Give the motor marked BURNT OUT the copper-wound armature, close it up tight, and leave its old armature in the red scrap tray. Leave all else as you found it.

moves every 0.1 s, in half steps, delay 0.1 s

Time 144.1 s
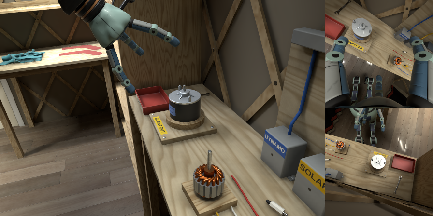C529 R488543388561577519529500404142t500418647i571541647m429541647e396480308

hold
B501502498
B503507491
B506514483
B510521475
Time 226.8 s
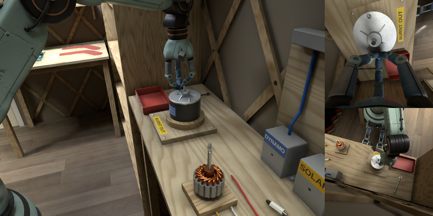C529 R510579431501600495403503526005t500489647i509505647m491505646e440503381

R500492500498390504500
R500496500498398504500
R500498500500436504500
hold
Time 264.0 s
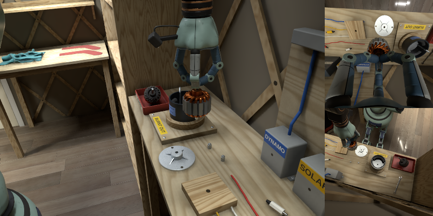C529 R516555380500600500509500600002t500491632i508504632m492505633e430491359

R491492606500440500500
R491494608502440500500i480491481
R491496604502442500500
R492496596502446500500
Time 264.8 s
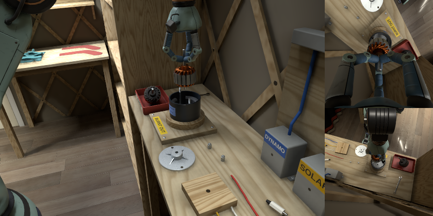C529 R513556419500600499437500577002t500491632i508504632m492505633e438499374

R499530512502482500500
R500540502502490500500
R500536498
R498524500
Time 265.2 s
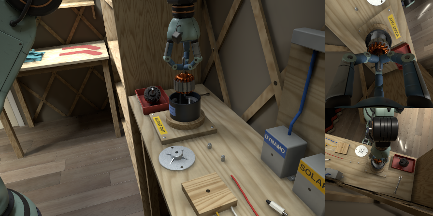C529 R513564420499600500429500571002t500491632i508504632m492505633e438499374

R498512500500500498500
hold
hold
hold
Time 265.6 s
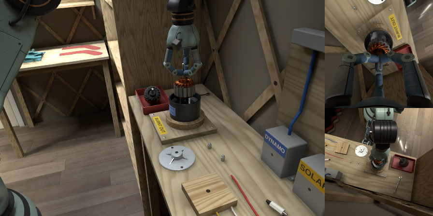C529 R513567420500600500429500571002t500491632i508504632m492505633e438499374

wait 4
R498494498
Ri479492481
hold
R500494500
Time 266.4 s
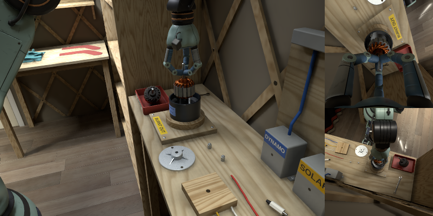C529 R512566420500600500429500571002t500491632i508505632m492505633e438499374

R500496500
R500498500
R498502500
R498504500
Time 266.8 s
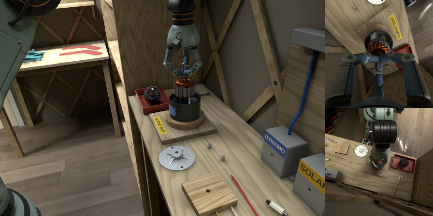C529 R513567420500600500429500571002t500491632i508505632m492505633e438499374

R500504500
R500504500
R500506500
R498506500
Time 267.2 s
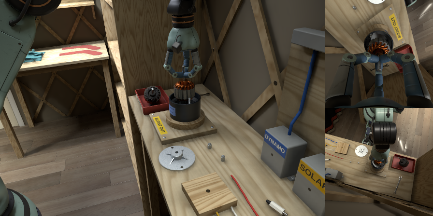C529 R513569420500600500429500571002t500491632i508505632m492505633e438499374

R498504498
R498504498
R500504500
R500506500
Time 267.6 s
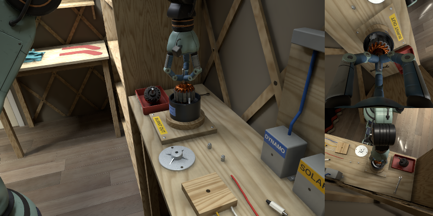C529 R512571420500600500429500571002t500491632i508505632m492505633e438499374

R500506500
R498504500
R498504500t500514489m521487479
R500504500
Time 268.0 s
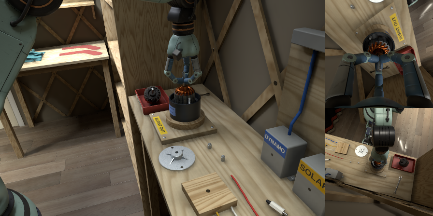C529 R512574420500600500429500571002t500491632i508505632m492505633e438499375

R500504500
R500506498
R498506498
R498504500
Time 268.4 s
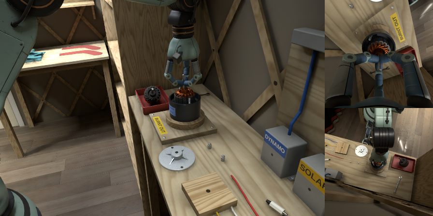C529 R513576420500600500429500571002t500492632i508505632m492505633e439500375

R500504500
R500504500
R500504500
R498504500
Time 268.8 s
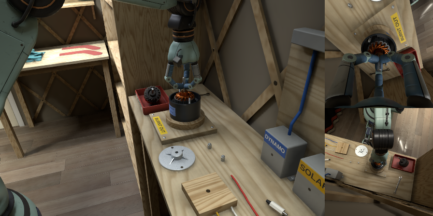C529 R513578420500600500429500571002t500492632i508505632m492505633e439500375

R498506500
R498506498
R500504498
R500504500
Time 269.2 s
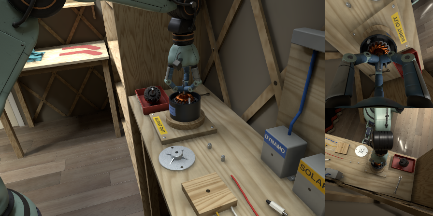C529 R512581420500600500429500571002t500492632i508505632m492505633e439500375

R500504500
R498504500
R498504500
R498506500
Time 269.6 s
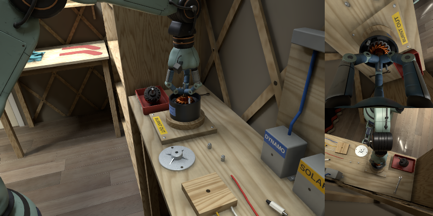C529 R512583420500600500429500571002t500492632i508505632m492505633e440500375

R500506500
R500504500
R500502498t500513489i479493481m521487478
R500496500
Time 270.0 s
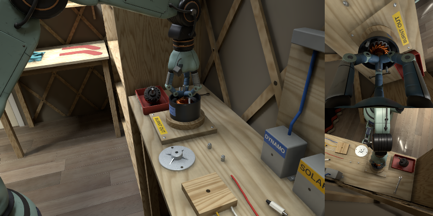C529 R512584420500600500429500571002t500492632i508505632m492505633e440501375

hold
hold
hold
hold
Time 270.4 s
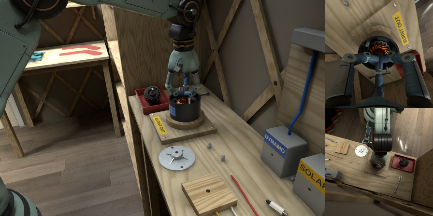C529 R513584420500600500429500571002t500492632i508505632m492505633e440501375

hold
Rt500512490i481491482m521487479
R498500498t500506495i489496492m511493491
Rt500499500i499500500m501500500
Rt500498500i502501500m498501500
Rt500496500i504502500m496502500
Rt500488500i510506499m490506499
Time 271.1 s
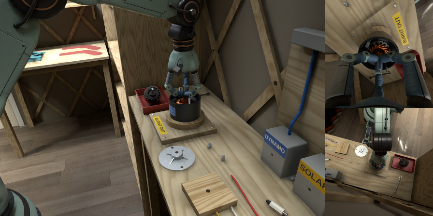C529 R512584420500600500429500571006t500489633i509506633m490505634e440501375

Rt500487501m490506499
Rt500492500m494504500
Rt500499500i503501501
hold
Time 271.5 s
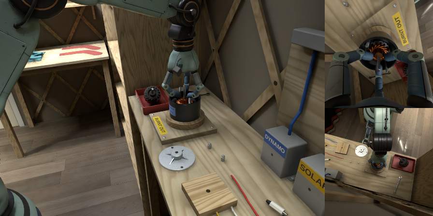C529 R512584420500600500429500571028t500477633i518511632m481511633e440501375

hold
hold
R500476500
R500454500
R500450500
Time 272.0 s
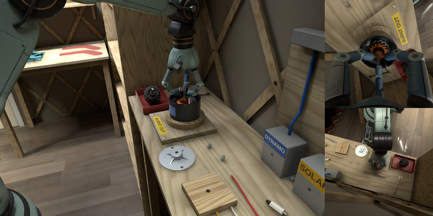C529 R512581420500600500429500571027t500479633i519511633m481511633e440500375

R500460500
R500478500
R500492500
hold
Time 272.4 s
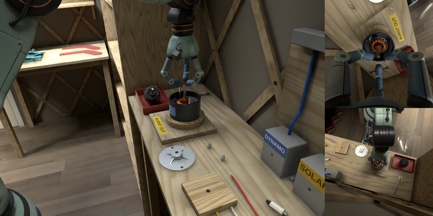C529 R512573420500600500429500571027t500479633i519511633m481511633e438499374

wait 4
R502502502
hold
hold
hold
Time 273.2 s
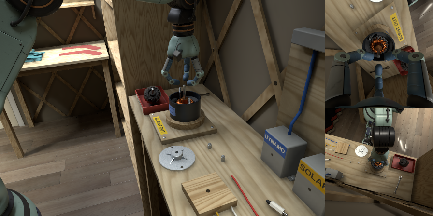C529 R513574420500600500429500571027t500479633i519511633m481511633e439499375

hold
Rt500493506i506504506m494503506
Rt500478513i522513515m478513515
Rt500454515i537522515m463522515
Rt500450508i544525507m456526507
Rt500465501i530517500m470517500
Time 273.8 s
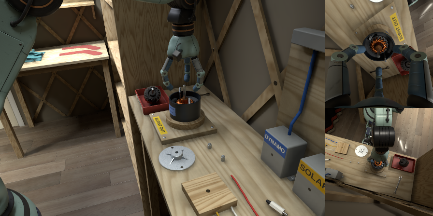C529 R513574420500600500429500571107t500437650i553530649m447531650e439499375

Rt500481497i518511497m482510497
hold
hold
hold
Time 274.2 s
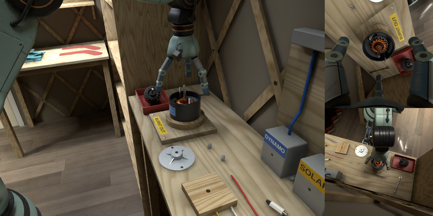C529 R513574420500600500429500571142t500419647i570541647m430540647e439499375

hold
R498486496t500506500i495497500m505497500
R497472488t500513500i490494500m510494500
R491474459t500512500i490494500m510495500
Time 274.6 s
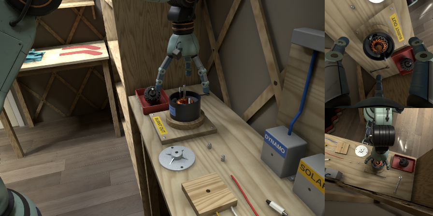C529 R512571419500600500429500571135t500424647i565538647m435538647e438499374

R484486431t500509500i491494500m509495500
R480494409t500506500i490494500m509495500
R476500398t500505500i490494500m509495500
R475512394t500505500i490494500m509495500
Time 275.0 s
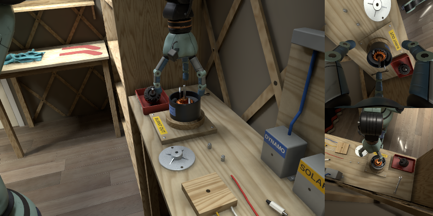C529 R508569401500600501429500571109t500435647i553531647m446531647e430491364

R476528400t500506500i490494500m509495500
R481550415t500507500i490494500m509495500
R486570435498502502500t500508500i490494500m509494500
R491582453t500509500i490494500m509494500
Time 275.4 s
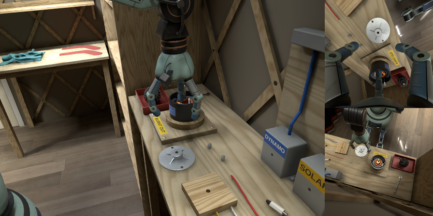C529 R504579382500600501430499571087t500443647i542524647m457525647e425488359

R494582470t500509500i490494500m510494500
R495564482t500508500i489494500m511494500
R497546490t500511500i495497500m511494500
R498522496t500512500i495497500m505497500
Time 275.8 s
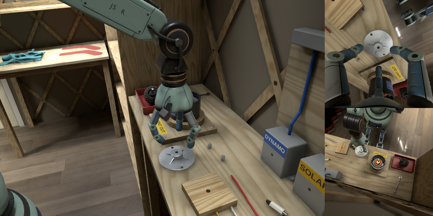C529 R502594377499600500430499571062t500454647i530517647m468518647e428490359

R500506500t500512500i497498500m504497500
Rt500503499i495498499m505497499
Rt500510497i484491494m516491494
R500502500t500505499i495497498m506497498
